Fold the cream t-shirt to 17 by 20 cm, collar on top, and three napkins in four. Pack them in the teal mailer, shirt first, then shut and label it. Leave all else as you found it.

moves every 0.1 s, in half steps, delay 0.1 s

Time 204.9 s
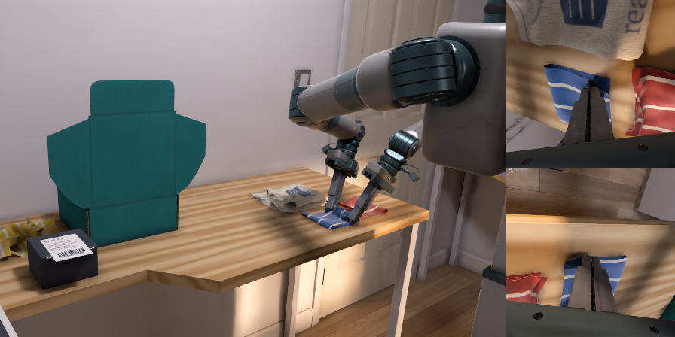C516 R581633590449585483435450443002e674556657 L568633610476585453565550557003e539547574

hold
hold
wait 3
R498500495 L497498497
hold
hold
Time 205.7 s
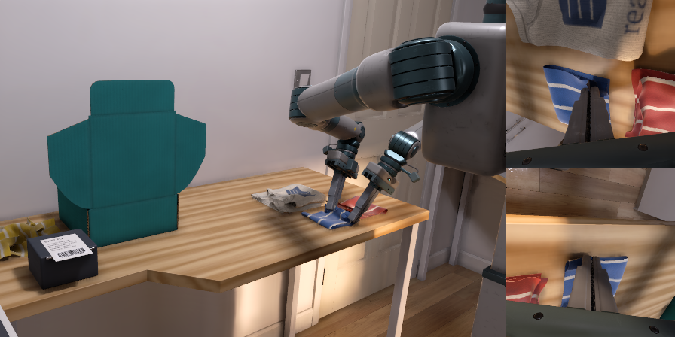C516 R580634590449585483435450443002e675557657 L567634610475585453565550557003e540548574

R499498497
hold
hold
R503498499506500492510 L503500499506500492510
R506498501514500482516 L505500502514500482516
R507500503522500475500 L507500503520500474500
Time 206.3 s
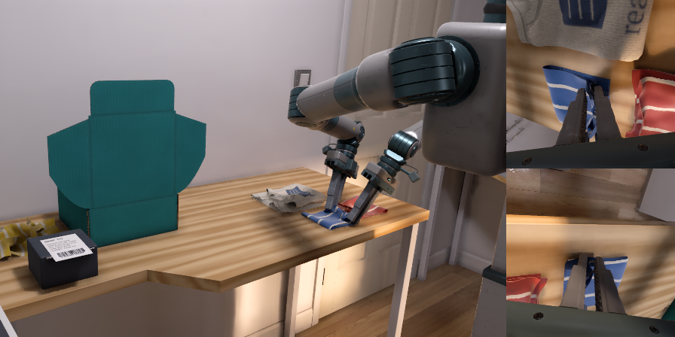C516 R581634590451586484434452442018e674557657 L568634610477586454566548557019e539548574

R508500506524500471500 L508500506524500471500
R510502507526500470500e398484498 L510502507526500470500
R513502510528502467500 L514502508527500468500
R517504512530502467500 L517504510528500467500
R519504515530500467500 L520504513528500467500
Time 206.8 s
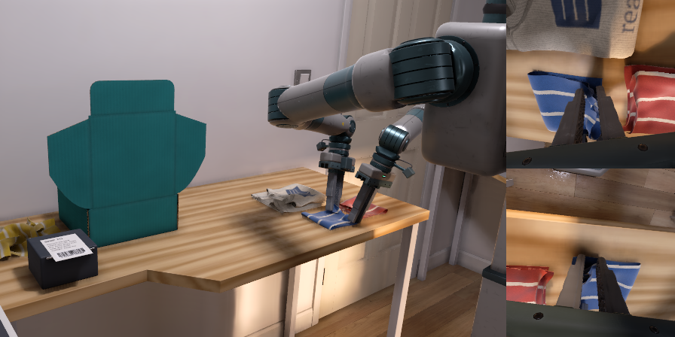C516 R583635592469595500426476436018e656554657 L569635612495595470574524563019e525548567

R521504516526500472500 L521504516524500471500
R522500519521500477500 L525500518520500476500
R523496517 L523494517
R522486514506500492500 L522484514
R517464510 L515464511503500497500
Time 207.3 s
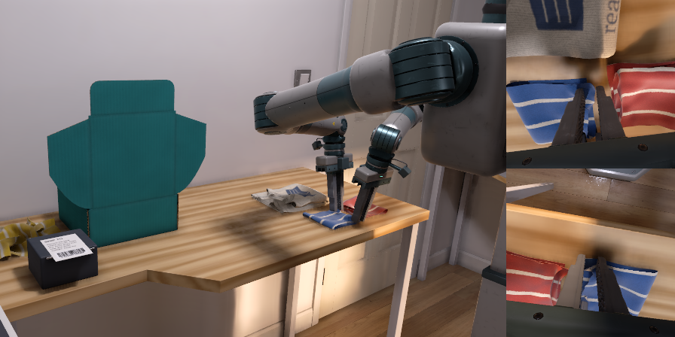C516 R587635595485598514424498435018e641553655 L574635615512598484576502565019e516551560

R510442507 L506442505
R505436502499504497500 L485430495504506500500
R503438499497508497505 L461428485505512502505
R504440500494512495500 L437428470507518503500
R505438502491514496500 L420424458509522504500
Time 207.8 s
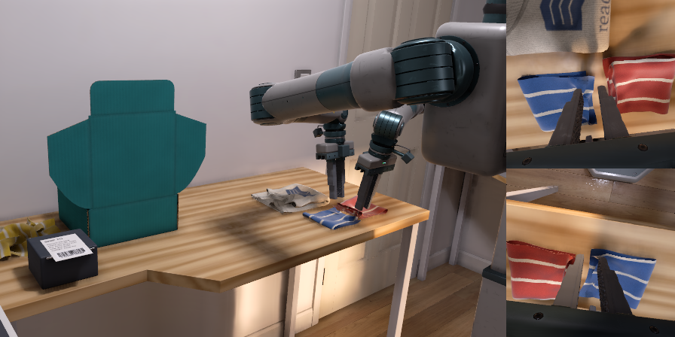C516 R589625597487598514423499437023e642546657 L572624616511598486578500562024e513546559

R508440508491520496500 L415428449509526504500
R509446510489526495504 L419436446509532504503
R509450519489534495500e527460514 L423444446509540504500
R511454529489540495503 L426450445509544504504
R513454541489544495500 L421452441509546504500
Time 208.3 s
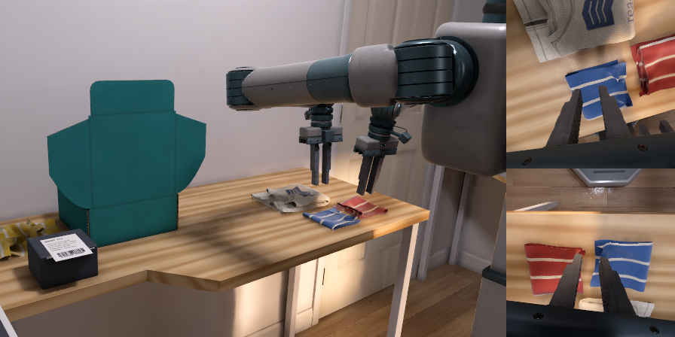C516 R590614600492599509413497451030e645538660 L555611606506599492590498544031e498535548

R516456549490544493500 L418454437509548504500
R516452557490544493500 L412454432509548504500
R519452561489544495500 L412454428508546506500
R515460555491538496500 L421460436508538506500
R514468543493528497500 L440468447505530504500
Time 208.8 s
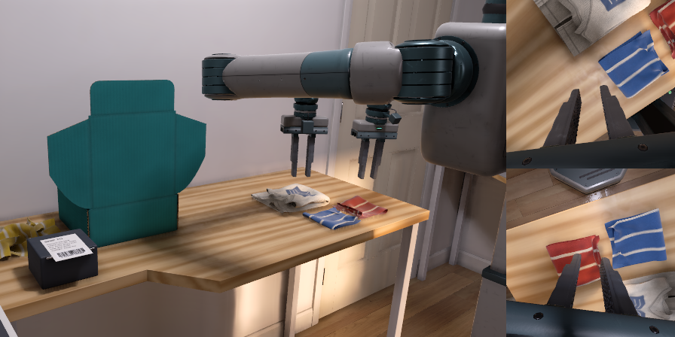C516 R593604611498600502402498480030e657531664 L538602593501600498599499512031e485527531

R508480526496518498500 L465480467504518502500
R505490513498508499500
L494496493500504500500
hold
R501498498
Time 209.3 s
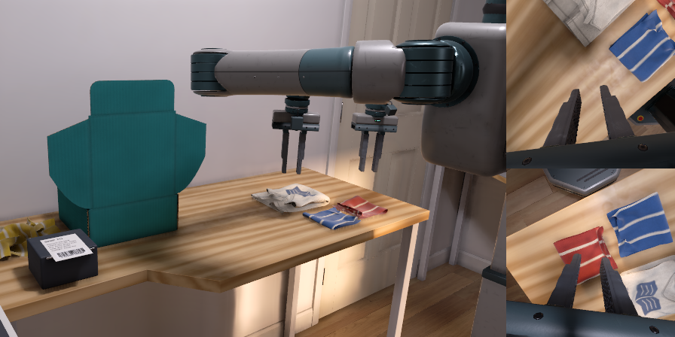C516 R594601615499600500401499490030e664528665 L532599588500600500600500501031e480524522

hold
R503496499500502500500 L497498492500504500500
R508494501500504500500 L488496482500514500500
R515492507500506500500 L477492468500526500500e486486467
R520488509500508500500 L469490456500538500500
R524486511501510498504 L462488448500544500504
